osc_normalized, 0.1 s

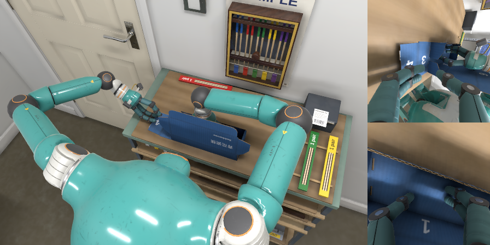R 409 4 877, 1 -1 -100, 39 -92 1, 61, tips 0 -38 145, 12 40 147, -12 39 147. L 400 209 919, -3 -82 -57, 6 -57 82, 25, tips 0 24 145, 12 -16 144, -12 -22 147. Base. Camera -128 -234 1855, 48 29 -83, 39 -92 -9

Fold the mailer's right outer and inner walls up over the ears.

[0.000, 0.000, 0.000, 0.000, 0.000, 0.000, 0.01, 0.000, 0.000, 0.000, 0.000, 0.000, 0.000, 0.000, -0.007, -0.003, 0.000, 0.000, 0.000, 0.000, 0.000, 0.000, 0.64, 0.000, 0.000, 0.000, 0.000, -0.043, 0.018, 0.000, 0.000, 0.000, 0.000, 0.000, 0.000]
